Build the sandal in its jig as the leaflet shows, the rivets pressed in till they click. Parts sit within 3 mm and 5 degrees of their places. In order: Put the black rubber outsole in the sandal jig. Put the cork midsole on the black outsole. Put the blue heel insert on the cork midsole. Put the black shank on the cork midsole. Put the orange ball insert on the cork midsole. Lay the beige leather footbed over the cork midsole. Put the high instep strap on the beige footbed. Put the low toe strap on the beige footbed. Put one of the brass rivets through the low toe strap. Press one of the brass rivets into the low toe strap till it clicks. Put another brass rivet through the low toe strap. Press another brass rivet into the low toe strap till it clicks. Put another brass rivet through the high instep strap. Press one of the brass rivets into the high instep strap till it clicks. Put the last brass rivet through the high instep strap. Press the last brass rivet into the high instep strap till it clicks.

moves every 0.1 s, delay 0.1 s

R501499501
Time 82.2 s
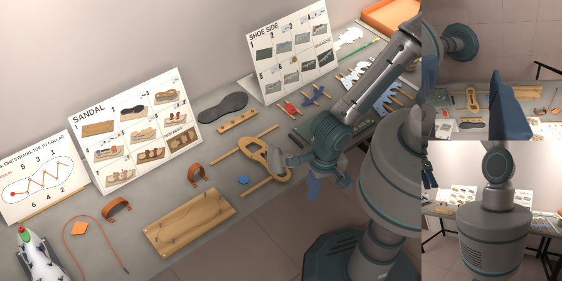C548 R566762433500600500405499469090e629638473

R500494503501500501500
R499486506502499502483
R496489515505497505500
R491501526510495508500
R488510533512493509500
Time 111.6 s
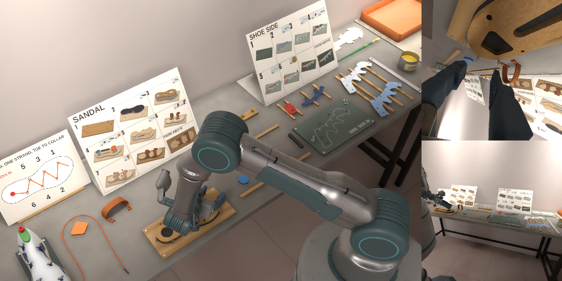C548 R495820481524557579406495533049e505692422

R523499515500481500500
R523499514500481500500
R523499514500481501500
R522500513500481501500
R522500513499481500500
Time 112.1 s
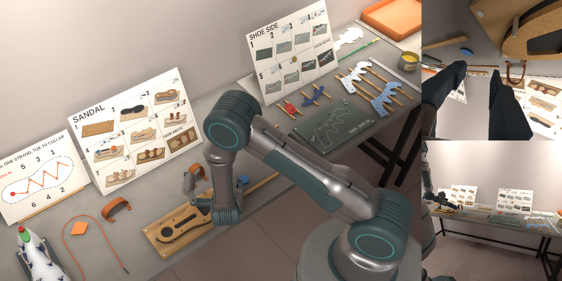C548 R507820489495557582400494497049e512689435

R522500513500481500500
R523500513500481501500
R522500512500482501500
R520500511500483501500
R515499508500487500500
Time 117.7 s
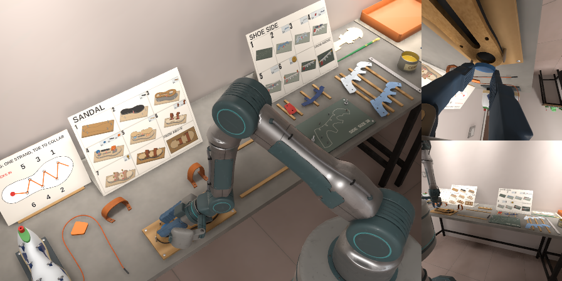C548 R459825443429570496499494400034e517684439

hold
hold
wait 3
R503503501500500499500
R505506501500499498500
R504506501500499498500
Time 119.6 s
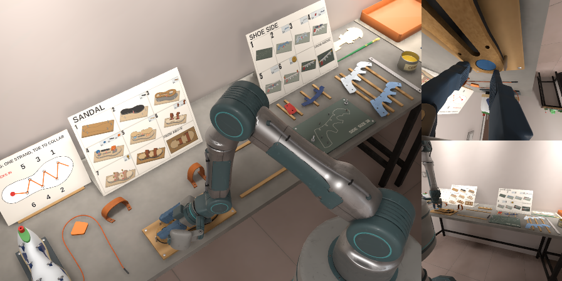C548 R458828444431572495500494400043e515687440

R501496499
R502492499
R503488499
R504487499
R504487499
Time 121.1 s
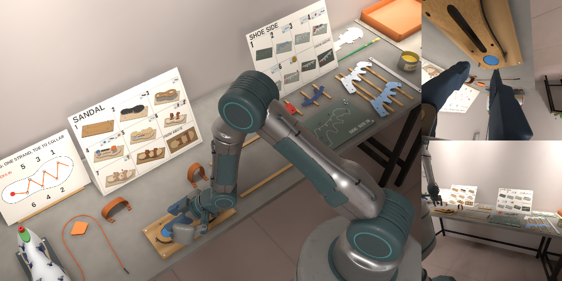C548 R466820447436576505490498401043e520678437

R530501515504515490500
R531501514502515490500
R531500514500516490500
R529499514499517491500
R528500513498517492500
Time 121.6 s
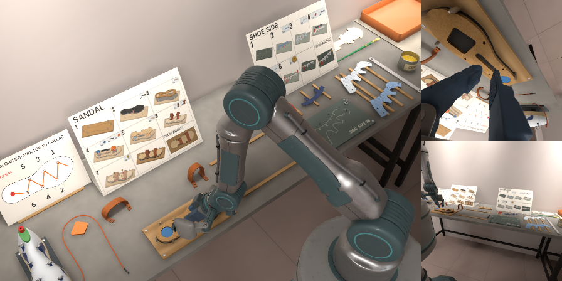C548 R481821455454586523463505407020e522672434

R526500511497517494500
R524500510496517495500
R522500509495517495500
R520499508494517496500
R519499507494516498500
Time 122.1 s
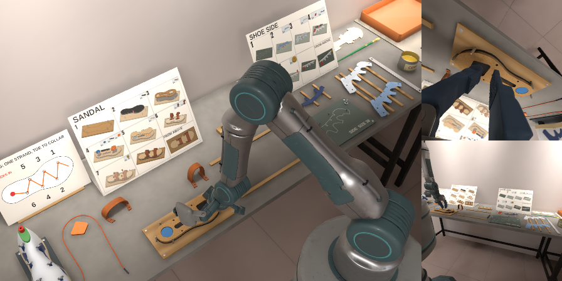C548 R494822461472592527436503423020e525669435

R518499507494516498500
R518500507493516498500
R518500506493516499500
R519500506494516499500
R518499506494516499500
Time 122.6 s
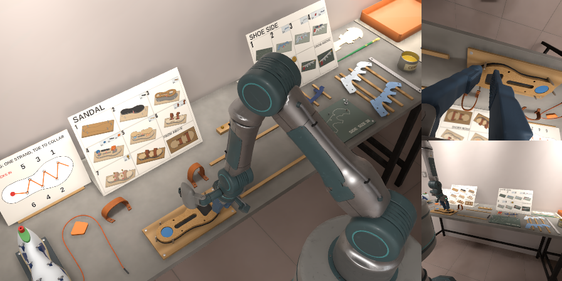C548 R503822465481596522416496446020e530667439

R518499507494516500500
R518499507494516500500
R518499506494516499500
R518499506494516499500
R518500506494516500500
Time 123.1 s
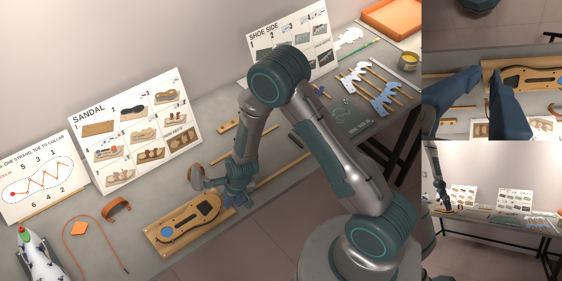C548 R512822469488598515404493474020e535666444

R519500506494516500500
R518500506494516500500
R518500506495516499500
R518500505495516499500
R518500505495516498500
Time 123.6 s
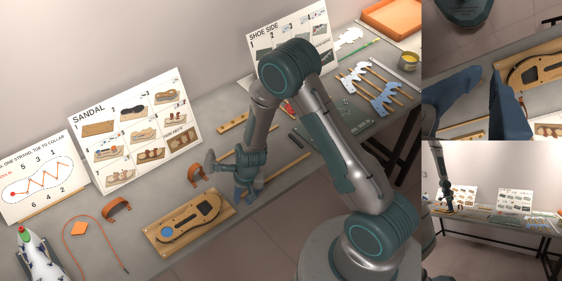C548 R521822473492599507401491505020e541666450

R518500506495516498500
R518500506495516498500
R518500506495516499500
R517500506495516499500
R516499506494517499500
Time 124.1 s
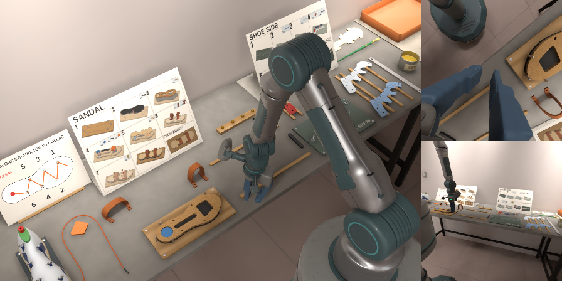C548 R530823476495600499407496536020e548666456

R515499507494517499500
R513499508495516500500
R512499508495516500500
R511499510495517500500
R509499510495516501500
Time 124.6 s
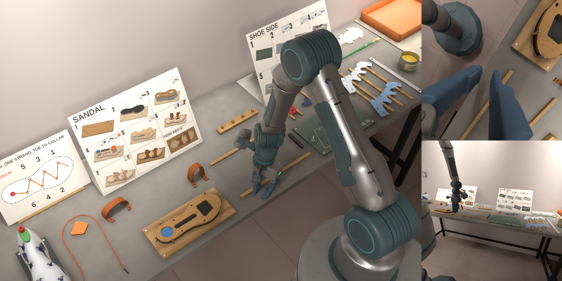C548 R537822481494599490423502564020e555667462

R506499506497510501500
hold
hold
R500499499
hold
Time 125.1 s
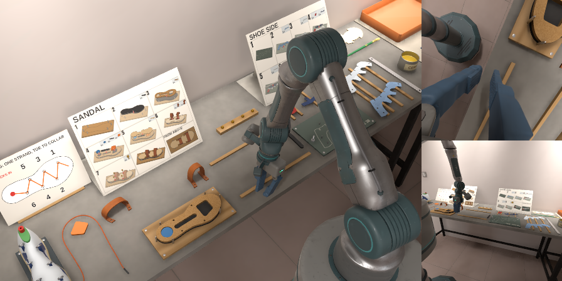C548 R539823483491599487431504572020e558669465

hold
hold
R500500499
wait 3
R504498504498507501500
R508498509495515502500
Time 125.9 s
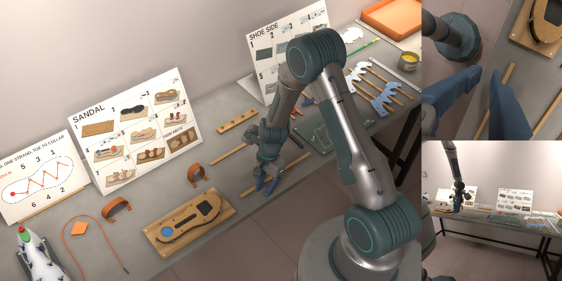C548 R539823483492599487431503572020e558669465

R510499513494517503500
R509500513495517503500
R509499512495517504500
R509498513495517505500
R510498514496517505500
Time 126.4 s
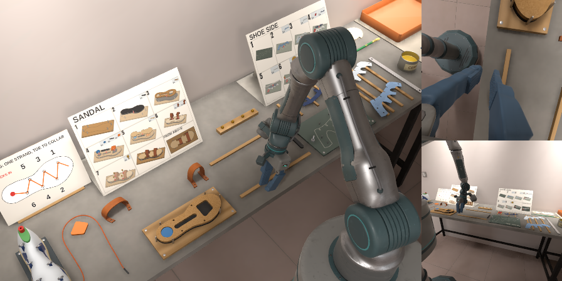C548 R543823490482597482455508589020e567671470

R510499514496516506500
R509499515496516507500
R509499516496517507500
R510499516497517507500
R510499516498516508500
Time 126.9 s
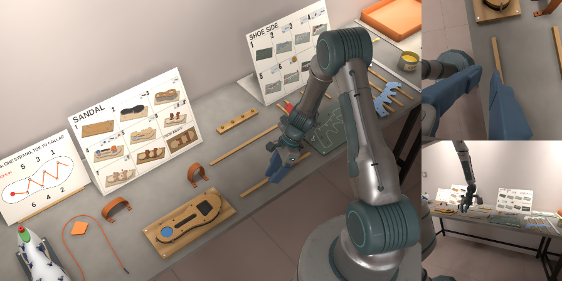C548 R548823498465592482484513598020e578675476

R510498517499516509500
R511498518499517509500
R511498519500517509500
R511499519501517509500
R511498520502516509500
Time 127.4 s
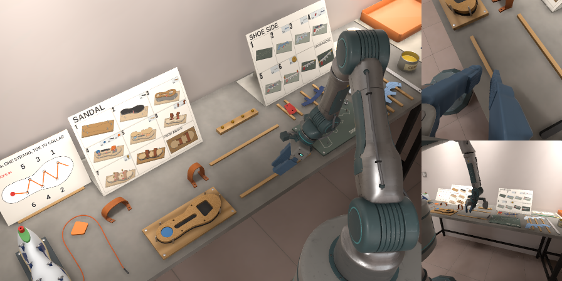C548 R554822508446584494513516598020e591678480

R513498521503516509500
R513498522504517508500
R514499522505517508500
R514498523506517507500
R515498524507517506500
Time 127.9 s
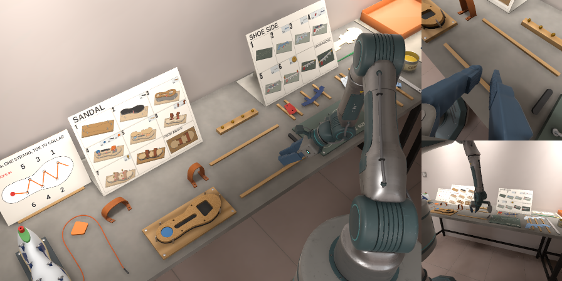C548 R562822520435574517540515591020e602683482

R515498524508516504500
R516499524509516502500
R516498525509516501500
R517499525510515500500
R517499524511514498500
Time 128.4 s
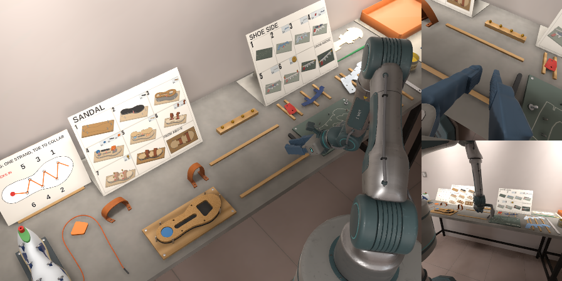C548 R570822534439565546564506576020e607687484

R517498524510513496500
R516498522509512494500
R514499519509511494500
R510499514507508495500
R507498509505506496500
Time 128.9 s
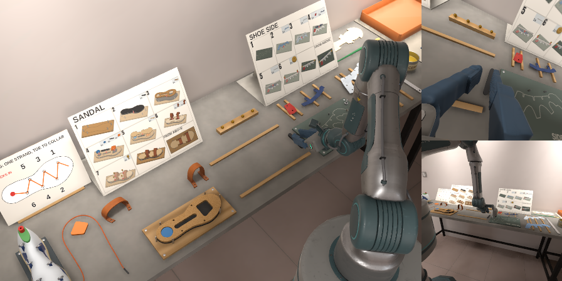C548 R580822547457558569580489559020e606690485

R503498504
hold
hold
hold
hold
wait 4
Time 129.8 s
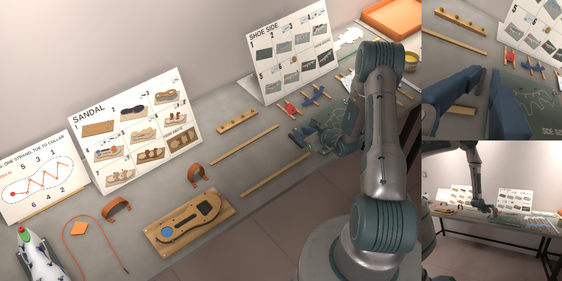C548 R582822550463557573582484554020e605691486

R499498498
R498498498
R498498499
hold
hold
R497506503
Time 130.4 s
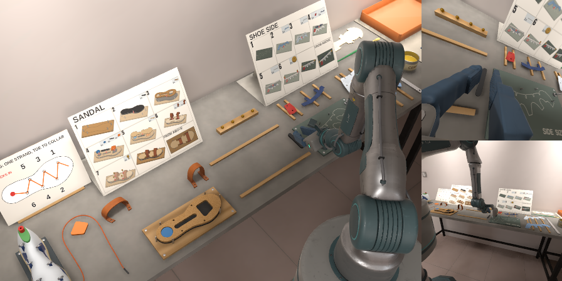C548 R582821550463557573582484554020e604691486

R494514508
R491521511
R491522511501499500500
R494519506
R497513501
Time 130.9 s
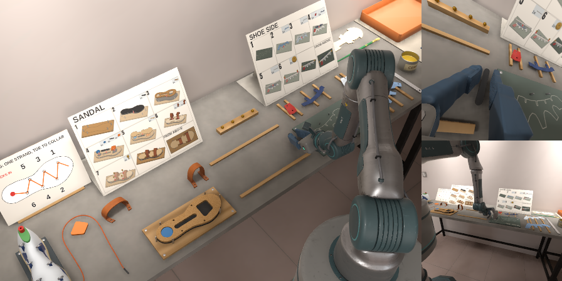C548 R578831555462556573582484555020e602700489

R498506498
R498501498
hold
hold
R499499499500500500490
hold
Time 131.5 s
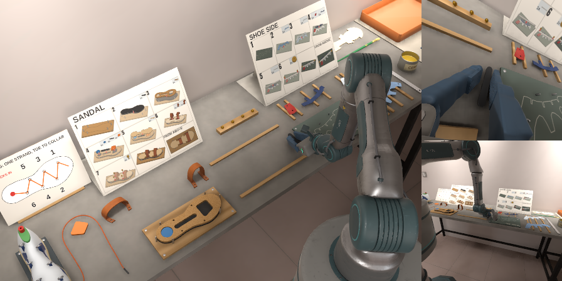C548 R578834555462556574582484555020e601704491

hold
R499499499
hold
hold
R499487498500500500497
R496475496500499500500
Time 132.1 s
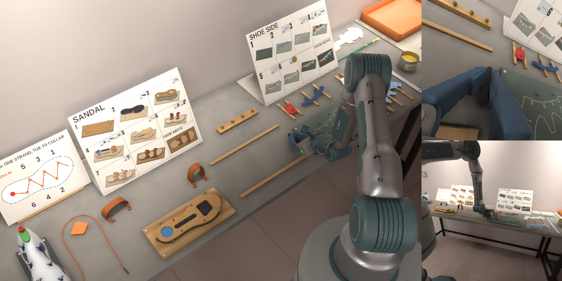C548 R577834555462556574582484555012e601704491

R484470485500494500500
R471474474499488500500
R463483466499484499500
R459492462499482499500
R456496460500481500500
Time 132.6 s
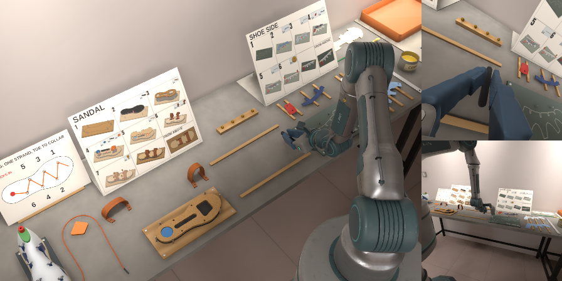C548 R567822545452557567573484567012e598691486

R456496461500480500500
R457496460499480500500
R457497459499481500500
R457497459500481500500
R458497459500481500500
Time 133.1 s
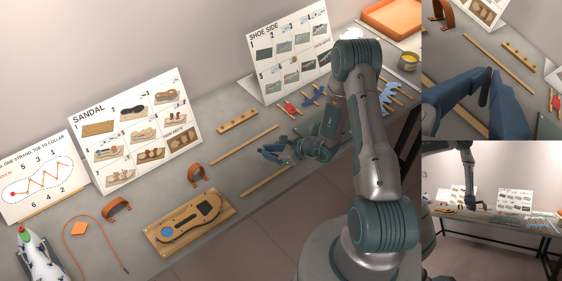C548 R544821525433559546546484587012e588688485

R458497460499481499500
R458496460499481499500
R459496459500480500500
R459497459500480500500
R459497459500481500500
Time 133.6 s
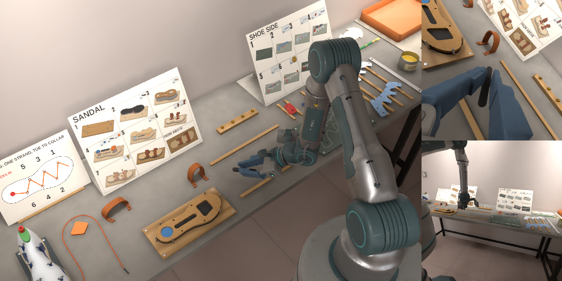C548 R521820503423560520512483598012e573686482

R459496459500481499500
R460496459500481499500
R461497460500481500500
R461497461500482500500
R461496461500482499500
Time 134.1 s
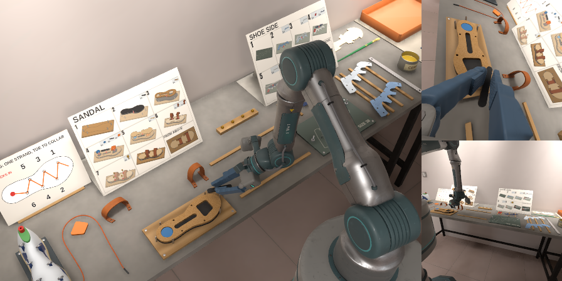C548 R498819482422562493478483596012e555685474

R461496460500481499500
R462497461500481500500
R466503464500483500500
R471509469500486500500
R483514481500491500500
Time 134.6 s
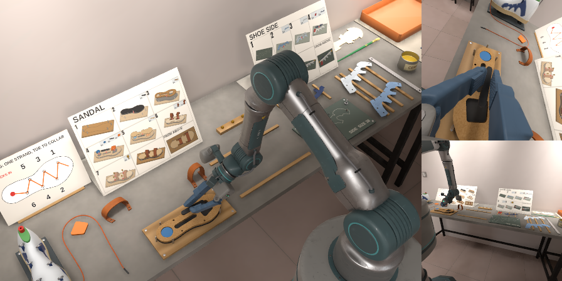C548 R477819461430563467446484583012e538686464

R494515492
R500509498
hold
R501499500
hold
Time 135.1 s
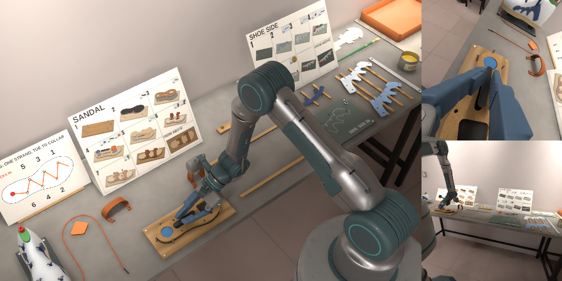C548 R472824456433563462440484578012e532692463

hold
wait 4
R503498499
hold
R503499500
hold
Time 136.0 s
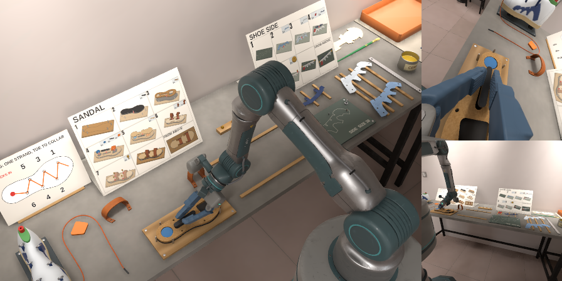C548 R472824456433563462440484578012e532692463

hold
R501502500
R501506501501501501500
R501507501501502501500
R501505500
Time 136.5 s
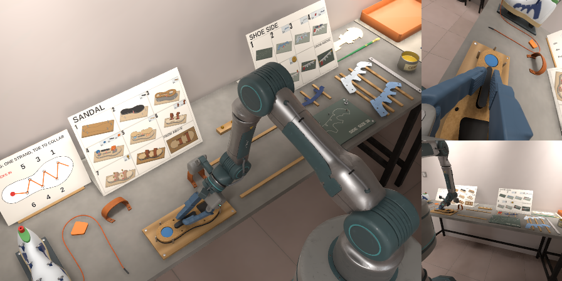C548 R473827457432563463441483579012e532693464

R503502500
R504500501
hold
hold
R501499500
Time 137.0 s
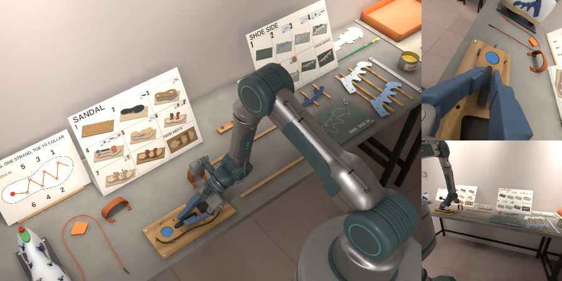C548 R473828457432563463442483579012e532695465

hold
R501499500500500500506
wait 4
R501497500
R500494500
R500490499
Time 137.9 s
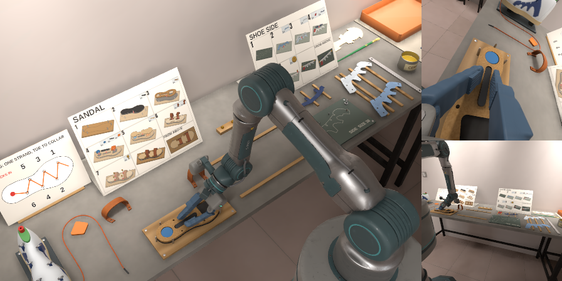C548 R473828458432563463442483579018e532695465

R499487497
R498487497
R499489498
R500493499
hold
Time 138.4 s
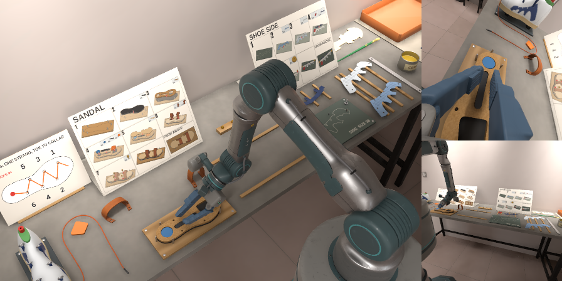C548 R472823457432563463442483579018e533690463

hold
R505500501498500498482
R510501503495499496500
R515502504493499495500
R517502504492500495500
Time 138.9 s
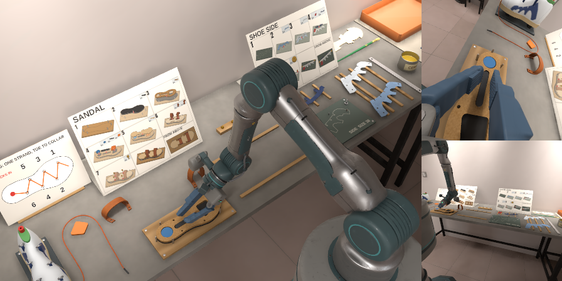C548 R474823458434564461441487580016e534690464

R513501503493500496500
R509501502496499497500
R505500500498500498500
R503499500
hold
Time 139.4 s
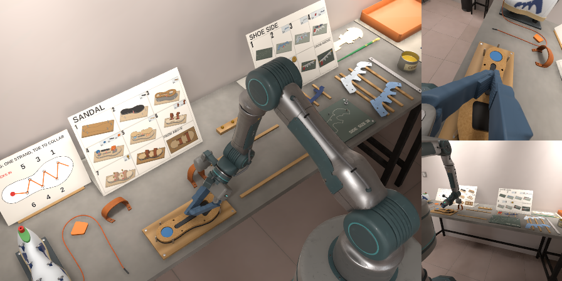C548 R480824459438564454440500580000e537692467

hold
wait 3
R501501499
R501504499
R500505499
R500505499
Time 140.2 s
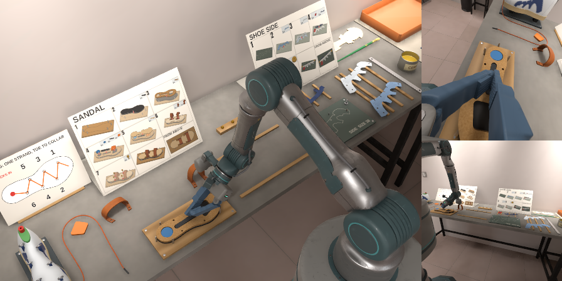C548 R480825459438564454440500580000e537693467

hold
R500500498
R499500498
R498499497
R497493496
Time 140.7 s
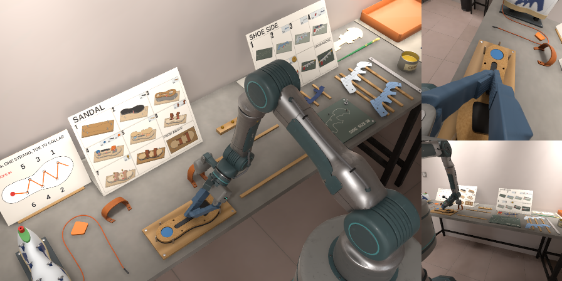C548 R479827459438564454440500580000e536694468

R496485495
R496481495
R496484495
R498491497
hold
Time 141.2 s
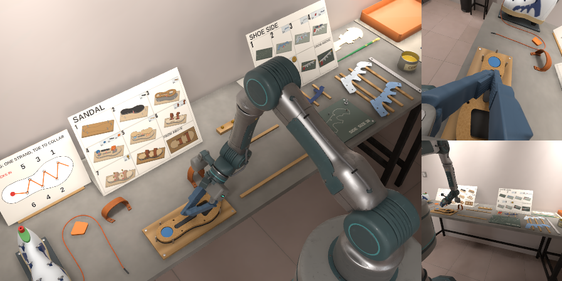C548 R477821457438564454440500580000e536689464

hold
hold
hold
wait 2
R509502505
R517505511
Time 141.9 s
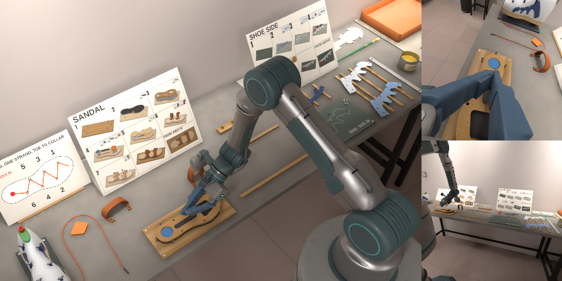C548 R476820457438564454440500580000e536689464

R522507515
R522509514
R516510510
R510510505
R504507501
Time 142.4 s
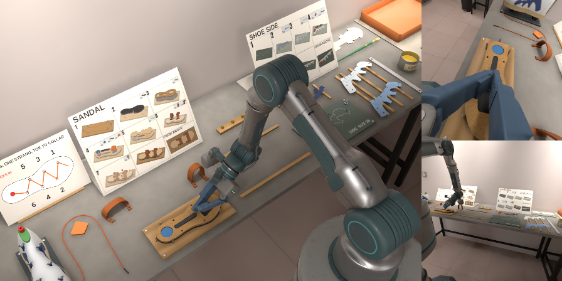C548 R486825464438564454440500580000e542693471

R500502498
R498499497
R498498497
R498498497
R498498497500500500540
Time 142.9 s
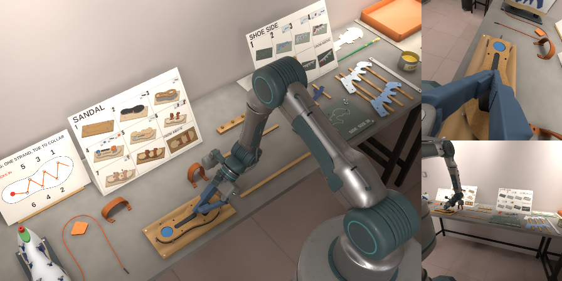C548 R486827463438564454440500580000e541695471

R499492499500500500540
R500485500500500500540
R500483501500500501540
R500486501500500501533
R500491500
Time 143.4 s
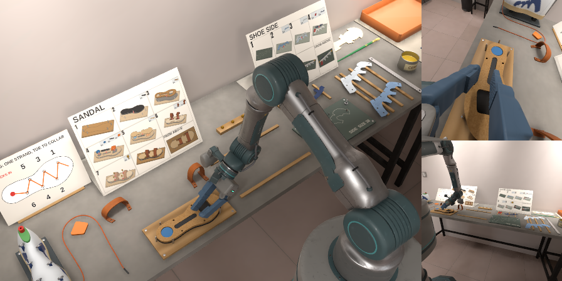C548 R485822463438564454440500580038e541691470

hold
R501499499
hold
hold
hold
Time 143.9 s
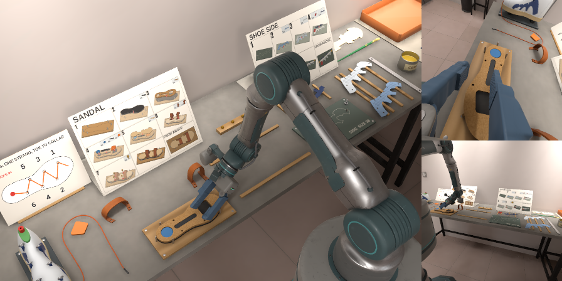C548 R484821463438563454440500580044e542689469

hold
R492495499500502500512
R479492498500505500500
R464494497501509501500
R453498497501512502500
R447499498500513502500
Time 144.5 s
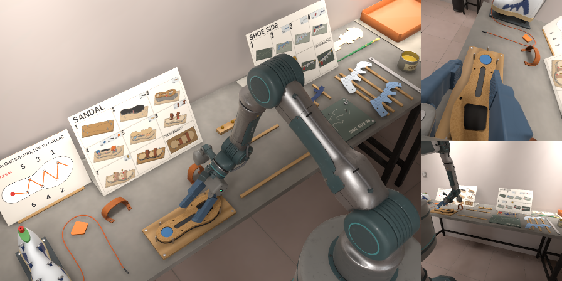C548 R473819463433563460448499585056e537688465

R446499498500514502500
R447500498501514502500
R447500497501514502500
R447499498501514502500
R447499498501514502500
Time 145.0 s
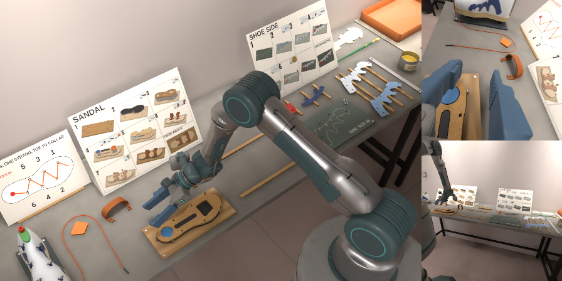C548 R443820462424561478471498596056e523692454

R447499498502514502500
R447499498502514502500
R447500498501514502500
R447499498501514502500
R450499498502514502500
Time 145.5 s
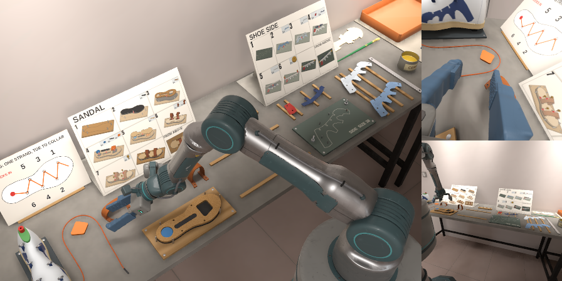C548 R414820461419559498495496600056e510699440

R455499498502513501500
R467499498501510501500
R478498498501506501500
R490498500501503501500
hold
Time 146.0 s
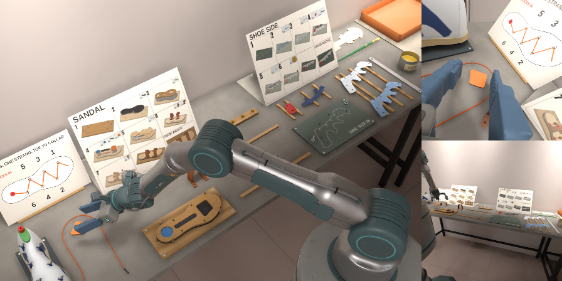C548 R394820460419558513513495599056e503708430

R501498500
hold
hold
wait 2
R497506500
R492514500
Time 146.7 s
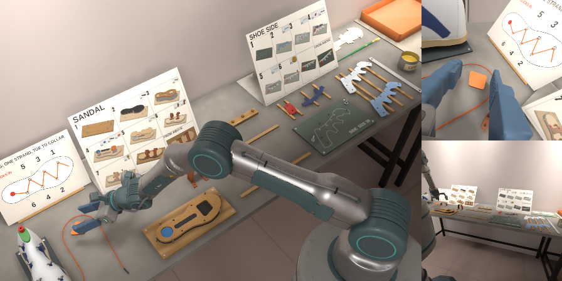C548 R394820460419557514513495599056e502709429

R488522500500501500500
R487523501
R492520501
R498513500
R501505498
